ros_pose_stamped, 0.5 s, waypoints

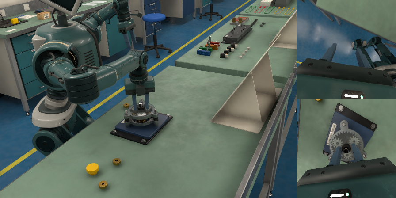R 339 -203 92, -1 11 -99, 99 14 1, 34. L 272 326 186, 19 -8 -98, -36 -93 1, 61. Base. Camera 427 -1245 669, -5 88 -46, 100 2 -6
right_pose: {position: {x: 0.3393, y: -0.2027, z: 0.0921}, orientation: {x: -0.655, y: -0.754, z: -0.039, w: 0.041}}
right_gripper: {position: 0.0337}
left_pose: {position: {x: 0.2717, y: 0.3264, z: 0.1862}, orientation: {x: 0.978, y: -0.180, z: 0.102, w: 0.021}}
left_gripper: {position: 0.0613}
base: {forward: 0.0000, left: 0.0000, turn_left: 0.000}

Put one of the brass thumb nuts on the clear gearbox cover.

right_pose: {position: {x: 0.3383, y: -0.2029, z: 0.1212}, orientation: {x: -0.654, y: -0.754, z: -0.039, w: 0.041}}
right_gripper: {position: 0.0338}
left_pose: {position: {x: 0.2719, y: 0.3265, z: 0.1862}, orientation: {x: 0.978, y: -0.181, z: 0.102, w: 0.021}}
base: {forward: -0.0001, left: 0.0002, turn_left: 0.000}
